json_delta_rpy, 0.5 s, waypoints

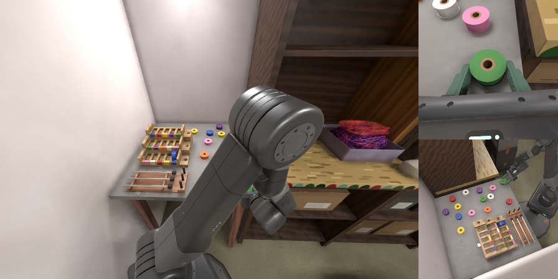R 124 -422 12, 70 -42 -58, -51 -86 0, 55. Base. Camera -99 -51 618, 66 -45 -60, -56 -83 0

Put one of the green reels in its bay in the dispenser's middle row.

{"arm": {"position": {"x": 129.2, "y": 70.5, "z": 63.1}, "rotation": {"roll": 29.1, "pitch": 6.1, "yaw": -6.9}, "grip": 0.46}, "base": {"forward": -0.1, "left": -0.1, "turn_left": 0.0}}
